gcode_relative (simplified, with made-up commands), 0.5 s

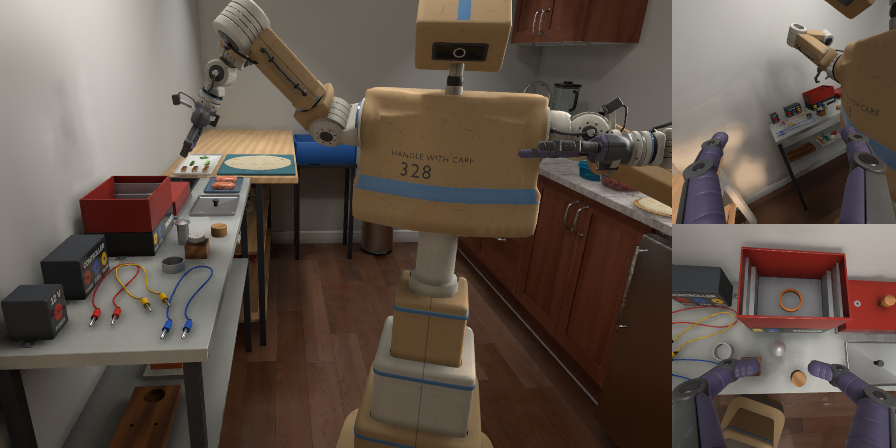R 13 -682 260, 9 -44 -89, -95 -31 5, 49, tips 0 -33 131, 0 33 132. L 258 151 375, 7 -99 -7, -96 -5 -27, 126, tips 0 75 146, 0 -74 147. Base. Camera 1151 4 525, -92 -22 -34, -24 97 3

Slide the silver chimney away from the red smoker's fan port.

T1 G91 G1 X-1.3 Y-1.2 Z-4.3 A-4.0 B-3.9 C2.0 S49.2
